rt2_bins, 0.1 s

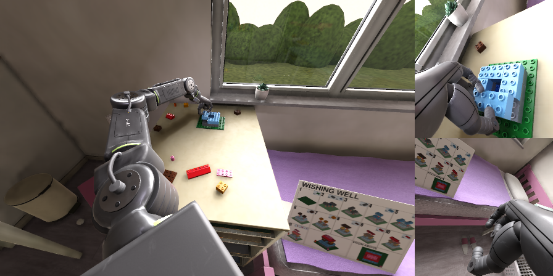R 420 -468 887, 0 0 -100, 99 14 0, 22, tips 14 15 90, 13 63 92, 5 37 62, -8 34 55, -18 33 50. L 483 634 885, 1 -2 -100, -100 -1 -1, 17, tips 14 -19 91, 15 -58 93, 5 -38 54, -9 -35 48, -18 -35 43. Base. Head 55 41. Camera 100 69 1299, 43 62 -66, 82 -57 0

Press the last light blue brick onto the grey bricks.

0 128 128 128 128 128 128 185 128 128 128 128 128 128 128 128 128 128 128 128 128 128 128 128 128 124 128 128 128 250 128 128 128 128 128 128 128 128 128 128 128 128 128 128 128 128 128 128 128 128
